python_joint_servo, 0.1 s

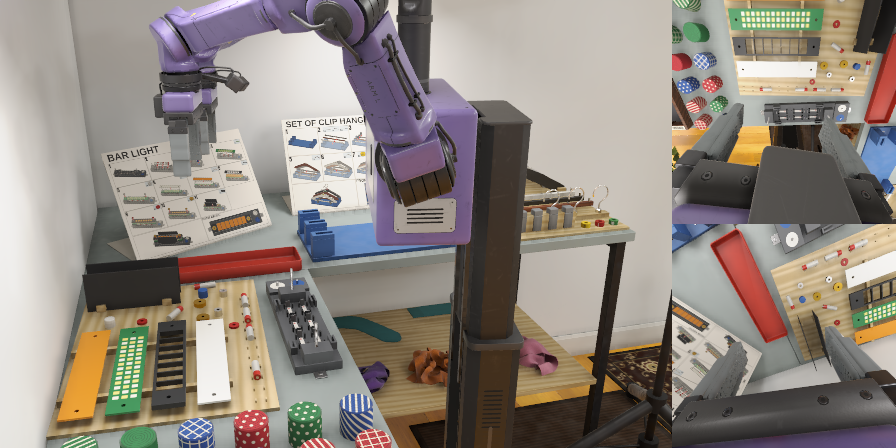R joints 167 -10 2 103 32 -75 21, 484 -186 1172, 0 0 -100, 0 100 0, 94. L joints 161 19 35 101 -1 -90 64, 462 134 1221, 0 0 -100, 0 -100 0, 94. Torso joints 817. Base. Camera 227 1287 1540, -2 -93 -36, -100 2 -1
right.servo_j([2.921, -0.181, 0.042, 1.803, 0.555, -1.302, 0.360])
right.gripper.move(0.094)
left.servo_j([2.814, 0.332, 0.613, 1.756, -0.016, -1.565, 1.122])
left.gripper.move(0.094)
torso.move(0.817)
base.move(0.000, 0.000, 0.000)

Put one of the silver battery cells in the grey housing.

right.servo_j([2.864, -0.174, 0.028, 1.748, 0.553, -1.314, 0.361])
left.servo_j([2.764, 0.308, 0.614, 1.696, -0.012, -1.577, 1.110])
base.move(-0.001, 0.000, 0.099)
